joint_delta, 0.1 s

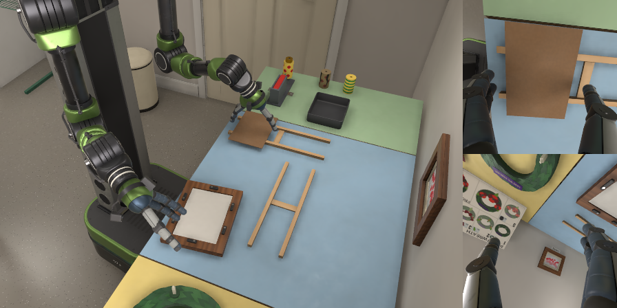R joints 29 -2 126 12 -47 -152, 573 -393 973, 74 16 -66, -55 71 -44, 126, tips 0 -75 146, 12 74 146, -12 74 147. L joints -14 -11 123 -23 -78 -161, 431 197 806, -3 17 -99, 98 17 0, 126, tips 0 79 143, 12 -78 145, -12 -77 145. Torso joints 565. Base. Camera 969 -777 1722, -39 60 -69, 84 54 0

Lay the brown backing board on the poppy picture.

Rt500500500i500500500m500500500 L493496484489517511500t500499500i500500500m500501500 B500500500
